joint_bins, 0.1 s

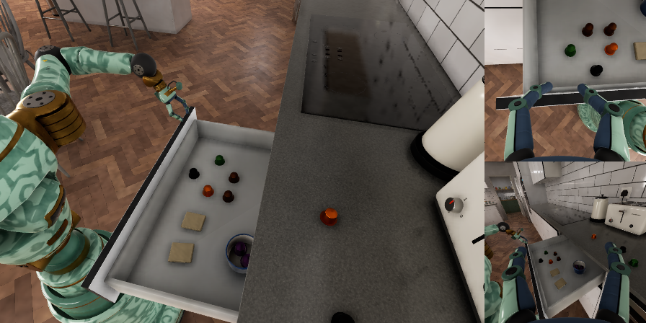R joints 54 43 23 135 108 -81 101, 295 -157 1162, 47 88 -7, 88 -47 -1, 83, tips 0 -50 96, 0 49 97. L joints 98 135 -90 131 98 -56 78, 230 410 900, 57 -8 -82, -11 -99 2, 27, tips 0 19 96, 0 -19 96. Torso joints 278. Camera 530 -142 1376, -13 64 -75, 98 22 2

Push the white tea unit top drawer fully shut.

128 128 128 128 128 128 128 255 128 128 128 128 128 128 129 136 121 121 129 129 117 83 128 128 128 128 128 128 128
